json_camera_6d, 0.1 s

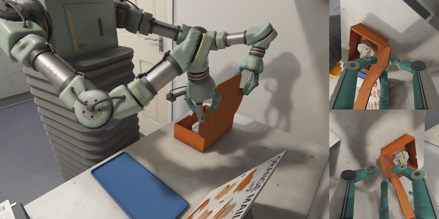R 125 11 652, 21 68 70, 20 -73 65, 41, tips 0 -28 146, 25 14 146, -24 14 146. L 336 -80 858, -26 93 27, 91 14 38, 37, tips 0 26 146, 23 -13 147, -23 -13 147. Base. Camera 538, -1 -87 -49
{"right": {"position": [0.125, 0.011, 0.652], "rotation": [-0.956, -0.007, 0.294, 0.204, -0.735, 0.647], "gripper": 0.041, "thumb": [0.000, -0.028, 0.146], "index": [0.025, 0.014, 0.146], "middle": [-0.024, 0.014, 0.146]}, "left": {"position": [0.336, -0.080, 0.858], "rotation": [-0.310, -0.346, 0.885, 0.915, 0.144, 0.377], "gripper": 0.037, "thumb": [0.000, 0.026, 0.146], "index": [0.023, -0.013, 0.147], "middle": [-0.023, -0.013, 0.147]}, "base": [0.000, 0.000, 0.000]}

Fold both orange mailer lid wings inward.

{"right": {"position": [0.129, 0.023, 0.664], "rotation": [-0.955, -0.007, 0.296, 0.205, -0.735, 0.646], "gripper": 0.040, "thumb": [0.000, -0.028, 0.147], "index": [0.024, 0.014, 0.146], "middle": [-0.024, 0.013, 0.146]}, "left": {"position": [0.336, -0.079, 0.858], "rotation": [-0.311, -0.346, 0.885, 0.915, 0.144, 0.378], "gripper": 0.038, "thumb": [0.000, 0.027, 0.146], "index": [0.023, -0.013, 0.147], "middle": [-0.024, -0.013, 0.147]}, "base": [0.000, 0.000, 0.000]}
